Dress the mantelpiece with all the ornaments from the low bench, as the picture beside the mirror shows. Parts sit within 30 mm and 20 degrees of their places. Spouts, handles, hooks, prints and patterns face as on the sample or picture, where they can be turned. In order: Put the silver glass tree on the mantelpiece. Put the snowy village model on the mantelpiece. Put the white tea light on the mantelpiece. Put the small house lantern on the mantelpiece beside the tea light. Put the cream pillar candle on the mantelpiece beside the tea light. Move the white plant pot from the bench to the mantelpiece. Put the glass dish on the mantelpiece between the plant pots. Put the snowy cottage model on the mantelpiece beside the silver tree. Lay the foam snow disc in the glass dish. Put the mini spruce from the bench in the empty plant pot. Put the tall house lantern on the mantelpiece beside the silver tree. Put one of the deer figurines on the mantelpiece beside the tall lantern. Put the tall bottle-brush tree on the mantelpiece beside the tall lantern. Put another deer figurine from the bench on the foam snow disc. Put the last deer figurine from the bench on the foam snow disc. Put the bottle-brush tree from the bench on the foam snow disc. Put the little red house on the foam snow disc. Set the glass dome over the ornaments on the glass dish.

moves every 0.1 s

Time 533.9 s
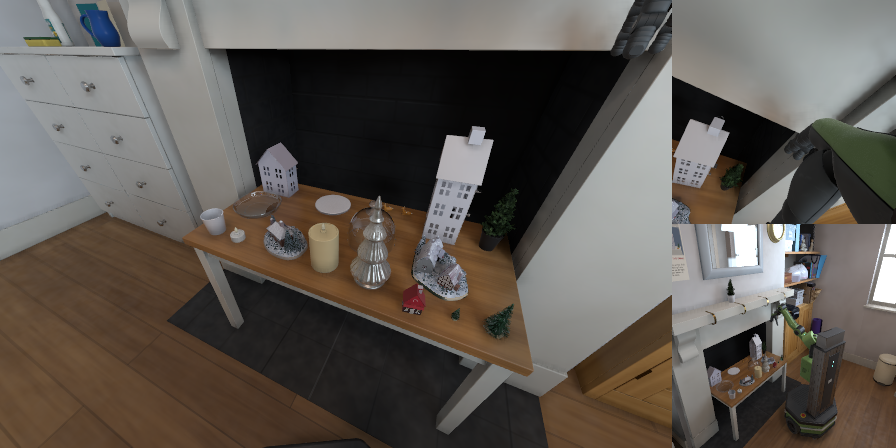C537 R585499336500600500565500576096t515488623i521606624m504606625r487607622e556501267 E541537

hold
E501491
E503470
E506438
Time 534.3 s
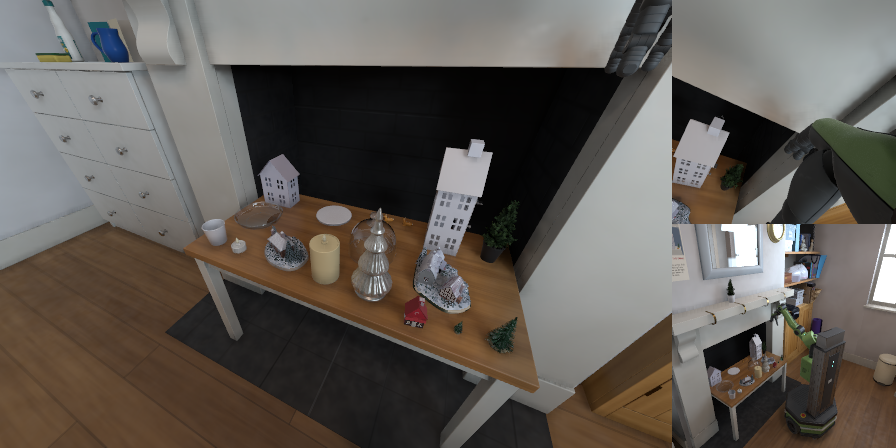C533 R586500335500600500566500575096t515488623i521606624m504606625r487607622e557503266 E541533

E509406
E512378
E513362
E514356
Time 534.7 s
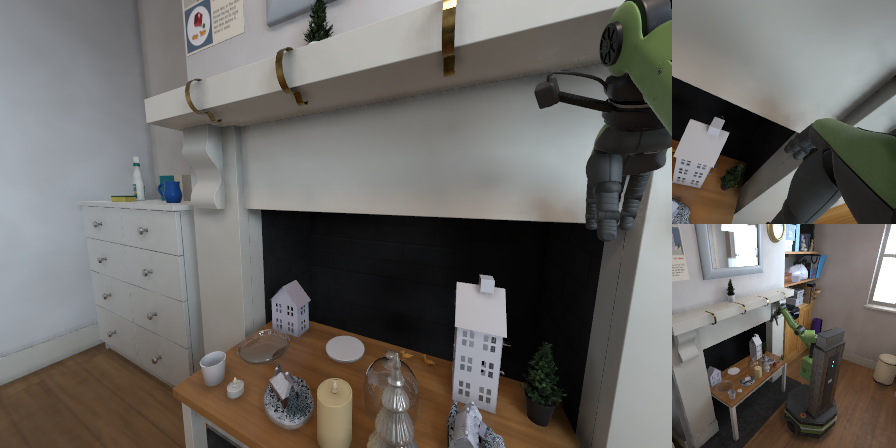C503 R591512330500600500569500572096t515488623i521606624m504606625r487607622e559515262 E544503

E513363
E512383
E509412
E505448
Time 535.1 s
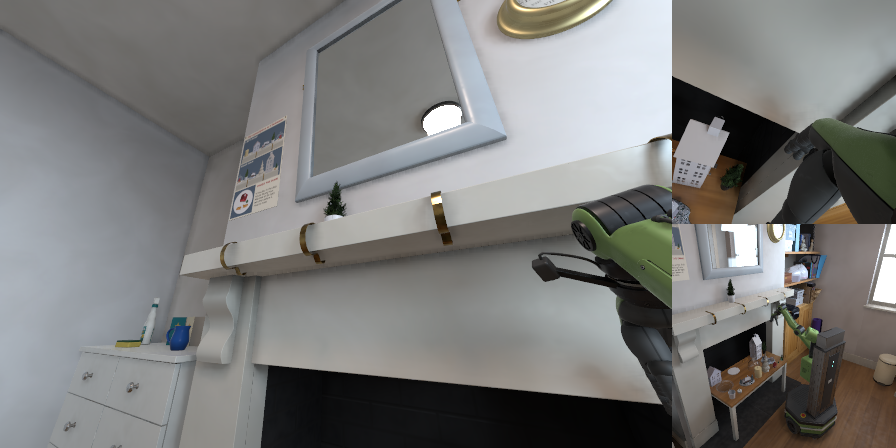C475 R596523330500600500573500569096t515488623i521606624m504606625r487607622e560525264 E547475

hold
hold
hold
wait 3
E499502
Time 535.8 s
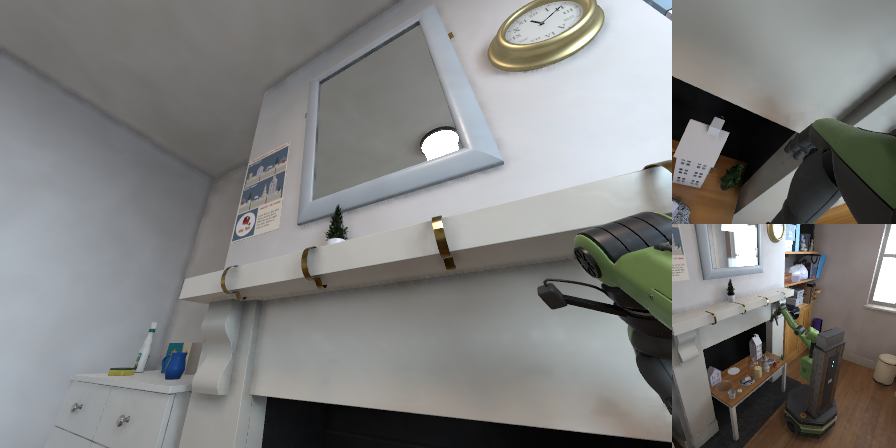C472 R596524331500600500573500568096t515488623i521606624m504606625r487607622e560526264 E547472

E487515
E466540
E439573
E412604
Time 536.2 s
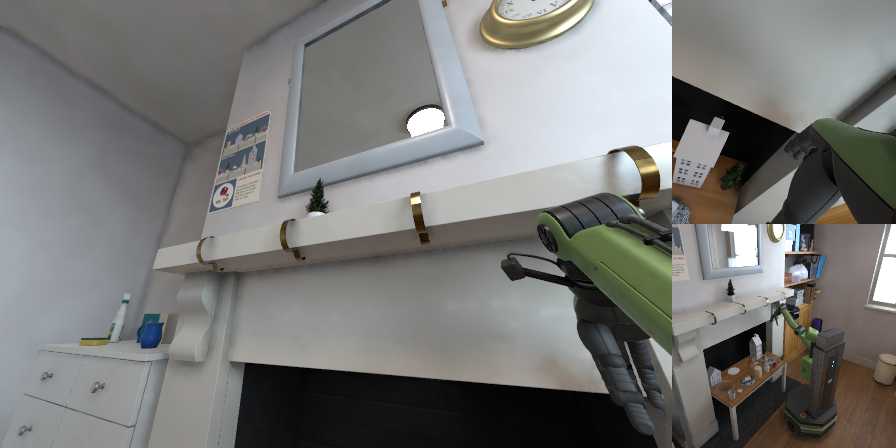C480 R584521339500600500564500576096t515488623i521606624m504606625r487607622e556523269 E540480

E391629
E377645
E373650
E379644
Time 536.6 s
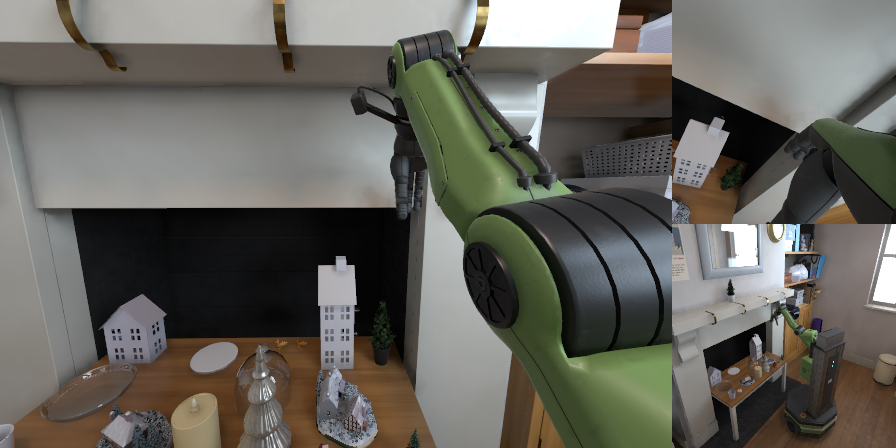C514 R521508362500600500520500598096t515488623i521606624m504606625r487607622e531510287 E512514

E393627
E415601
E443568
hold
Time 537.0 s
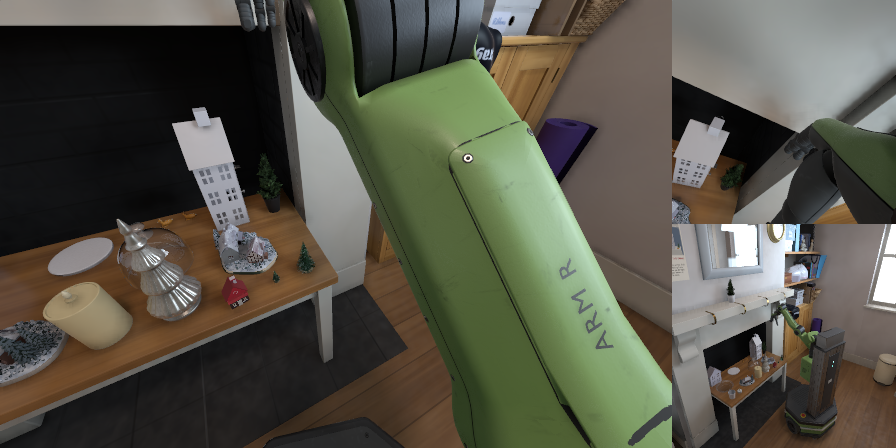C542 R466497362500600500479500598096t515488623i521606624m504606625r487607622e504499297 E488542

hold
hold
hold
hold
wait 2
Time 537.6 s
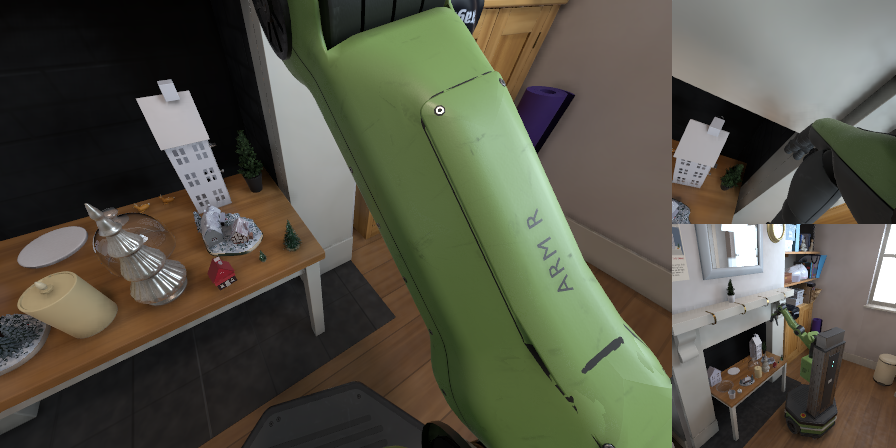C545 R460496361500600500475500597096t515488623i521606624m504606625r487607622e501498298 E486545

R499498501502499501500
R498496503503497503500
R497497503505496504500
R497497503506495505500
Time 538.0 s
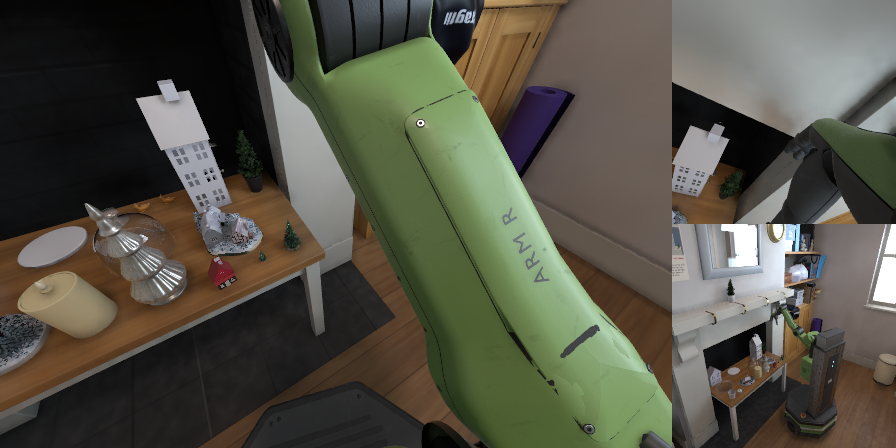C545 R459495362496600505472494596096t515488623i521606624m504606625r487607622e500504302 E486545

R498497501508495506500
R499499501509495506500
R500501501509495507500
R500502500510495508500
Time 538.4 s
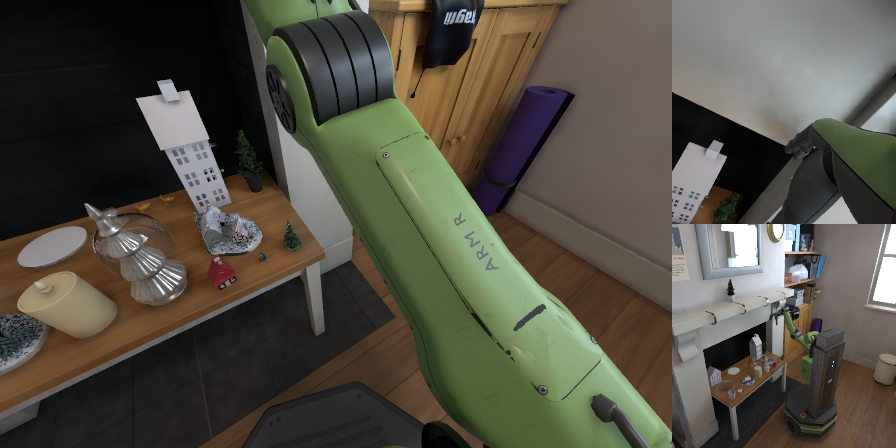C545 R458494363486597517466479592096t515488623i521606624m504606625r487607622e498517310 E486545

R501505499511496509500
R502510499510496509500
R504516499509497510500
R506521498507498510500
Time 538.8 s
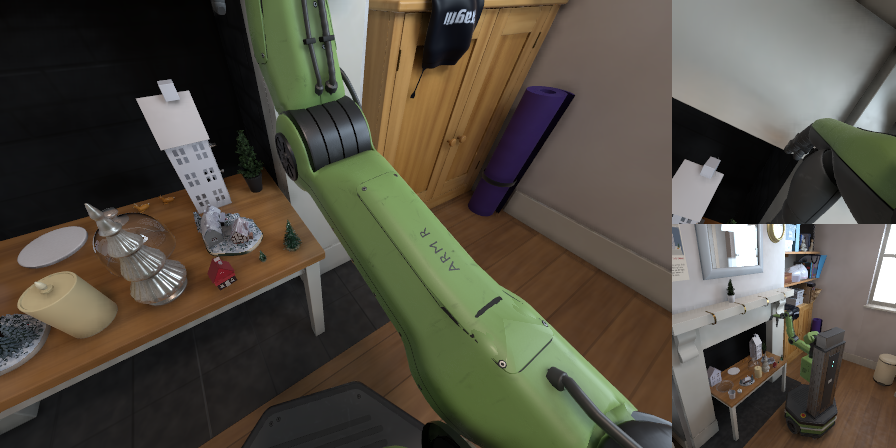C545 R459498364471590531465460585096t515488623i521606624m504606625r487607622e496534316 E486545

R509528497505499511500
R511534496503501511500
R514541497500502511500
R516546499498503510500
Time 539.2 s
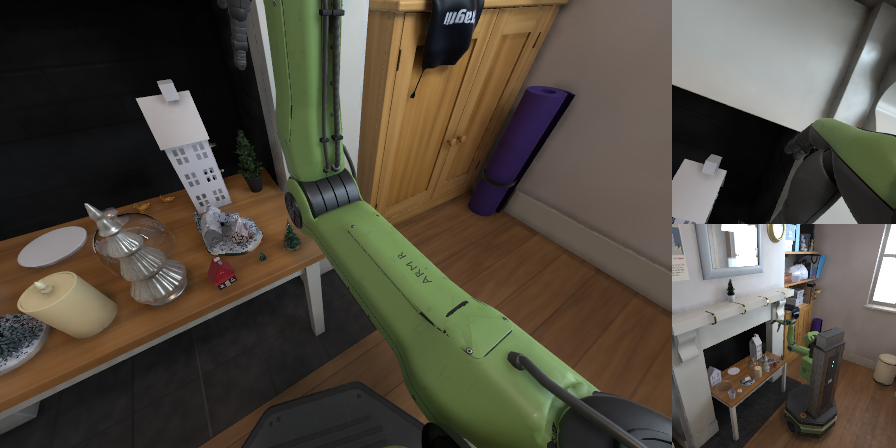C545 R463512363457582536474450583096t515488623i521606624m504606625r487607622e495557318 E486545

R517548502495505509500
R516546504493506508500
R513538504493506506500
R510528504494504504500
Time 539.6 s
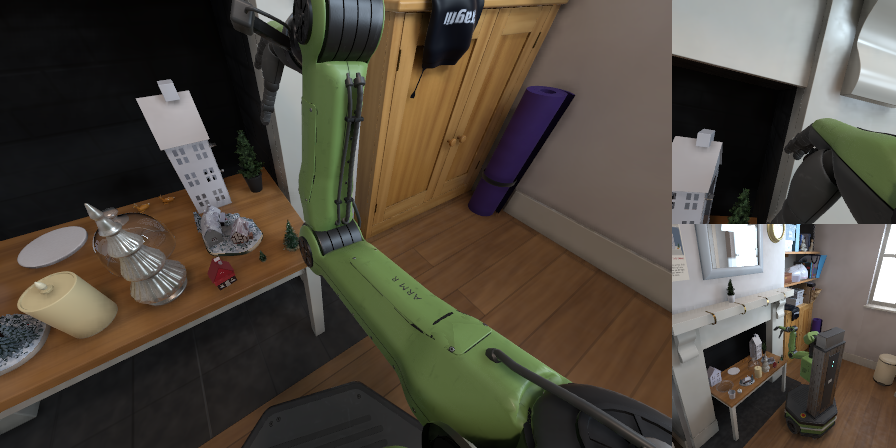C545 R470532364449579534487454588096t515488623i521606624m504606625r487607622e498577316 E486545

R505515503496503501500
R502505501498501500500
hold
R500499500
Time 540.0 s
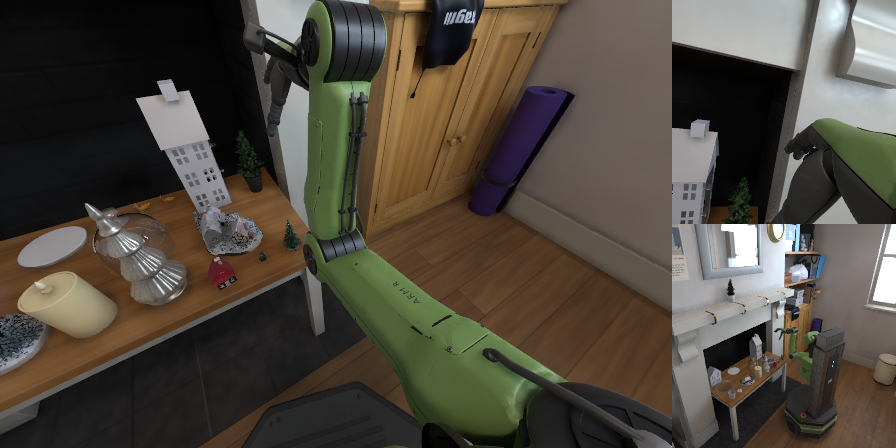C545 R471536364448580532490458590096t515488623i521606624m504606625r487607622e499580315 E486545

hold
hold
hold
Ri501500500r500492501
Ri502500500m501500500r500462496
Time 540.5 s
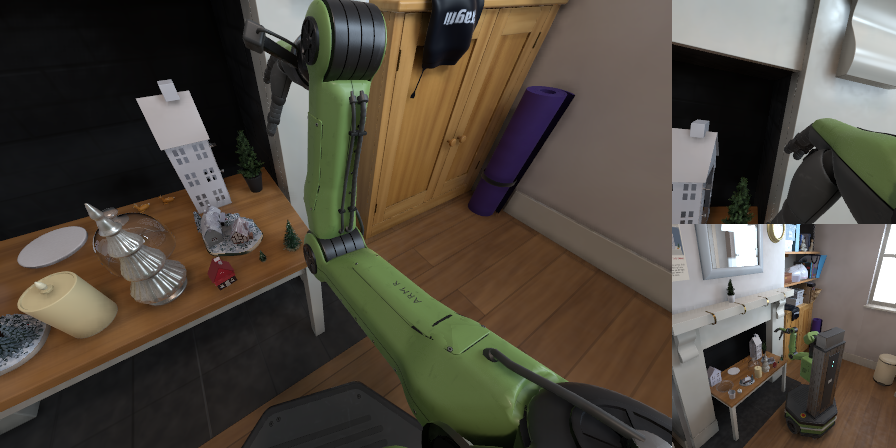C545 R471536364449580532490458590096t515488623i522605624m504606625r487601622e499580315 E486545

Rm502500500r502437471
Ri502500500m502500500r502448450
Rr503474455
Rr501496474
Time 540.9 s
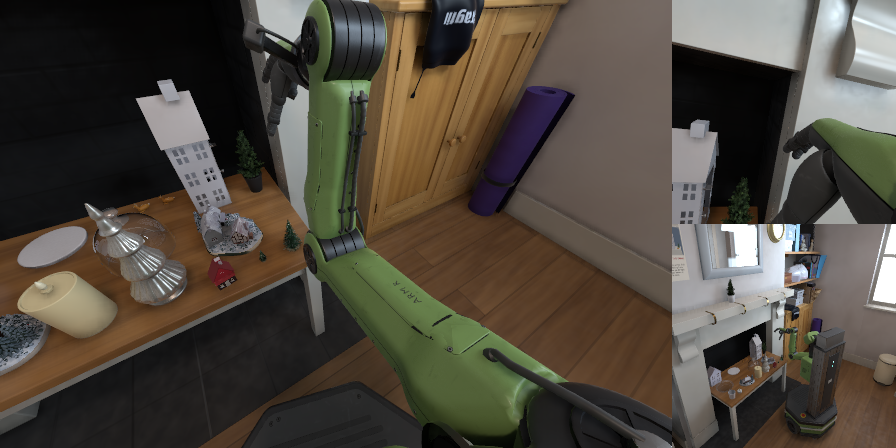C545 R471536364449580532490458590096t515488623i524605624m506606625r490539573e499580315 E486545

hold
Rr500501495
B497500504
Rr500500499 B490500514
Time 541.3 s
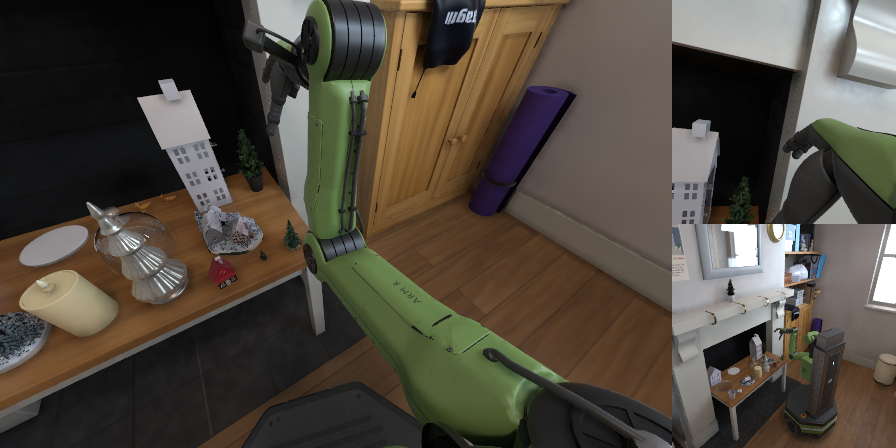C545 R471536364449580532490458590096t515488623i524605624m506606625r490540566e500580316 E486545

B479499529
R499499499 B468499544
B460498555
R500499499 B454497564
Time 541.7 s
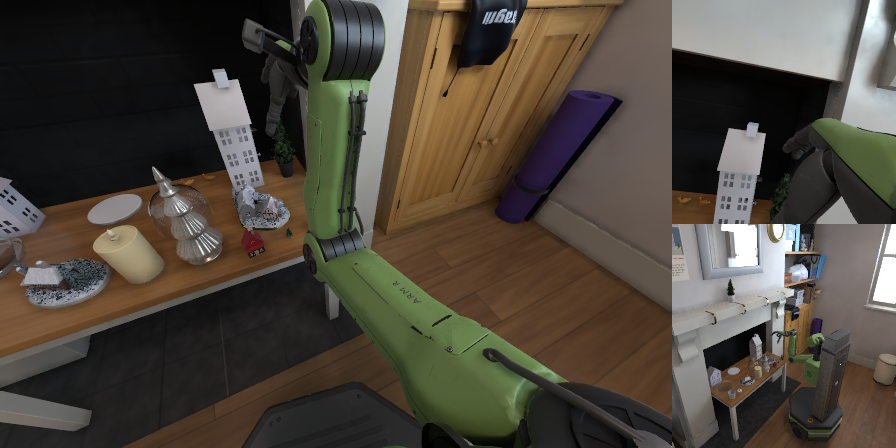C545 R471536364449580532490458590096t515488623i524605624m506606625r490540566e501580318 E486545

B449497569
B447497570
R500500500 B449497569
R499500500500500500500 B453497565
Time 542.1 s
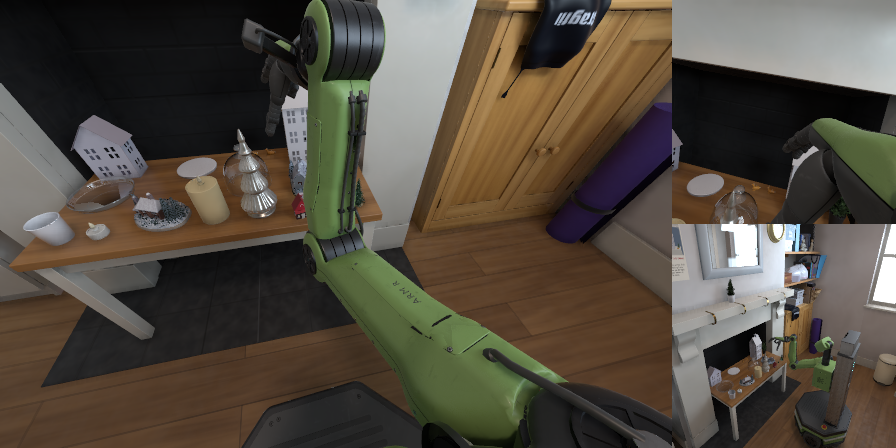C545 R471536364449580532490458590096t515488623i524605624m506606625r490540566e501580318 E486545

B459498556
R501500500 B467498544
B477499531
B488499516
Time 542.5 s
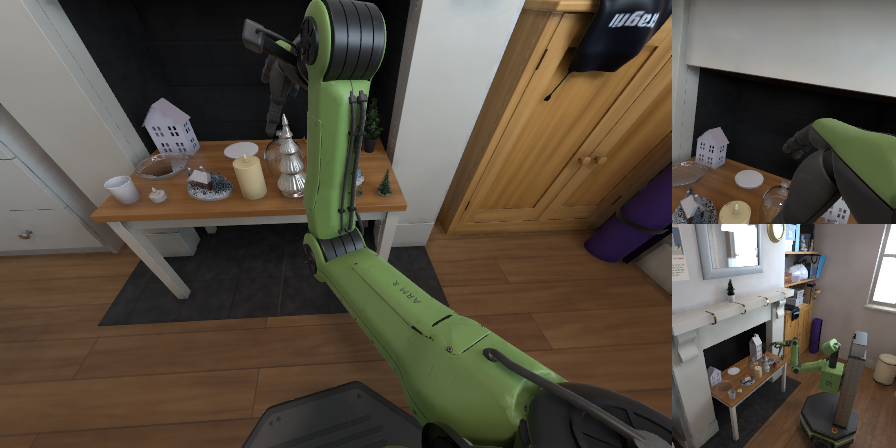C545 R471535364449580532490457590096t515488623i524605624m506606625r490540566e500580316 E486545

R501501501
hold
hold
hold
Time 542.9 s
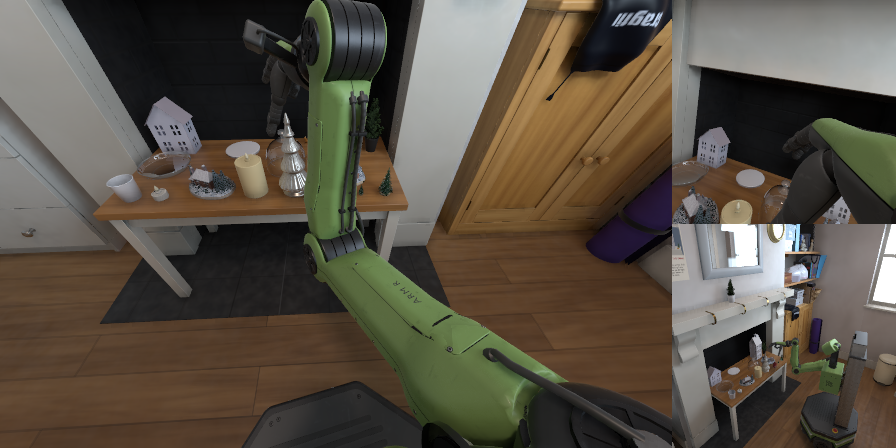C545 R471536364449580532490458590096t515488623i524605624m506606625r490540566e499580315 E486545

B500500500
R500496500e500496500
R500490500e500490500
R500483500e500484500
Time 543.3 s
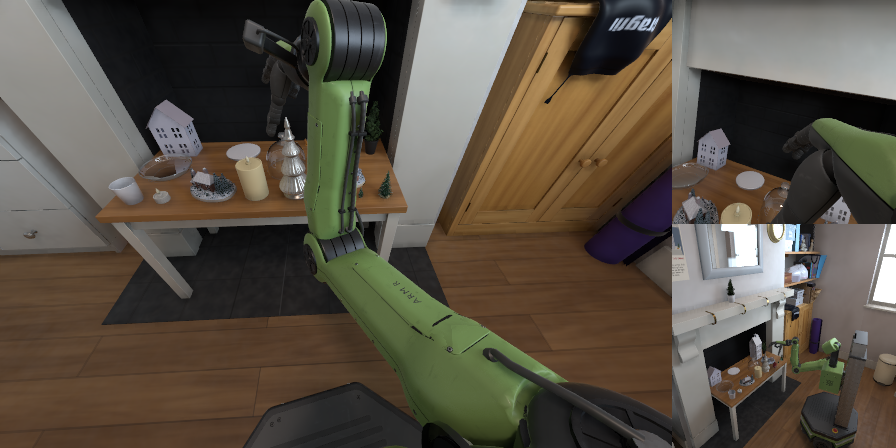C545 R471536364449580532490458590096t515488623i524605624m506606625r490540566e499581315 E486545

R500478500e500479500
R500474500e500474502
R501473500e500474502
R501475500e501475502
